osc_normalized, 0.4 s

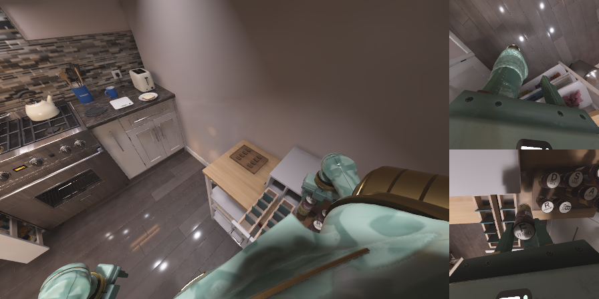R 142 -478 1100, -2 0 -100, -90 -43 2, 40. L 271 235 1018, 0 0 -100, 82 -57 1, 71. Base. Head -31 45. Camera 82 -43 1661, 61 -37 -70, -52 -85 0

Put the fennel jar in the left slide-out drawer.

[0.578, 0.132, -0.078, -0.009, -0.006, 0.020, 0.44, 0.000, 0.000, 0.000, 0.000, 0.000, 0.000, -0.29, 0.000, 0.000, 0.000, 0.000, 0.000]
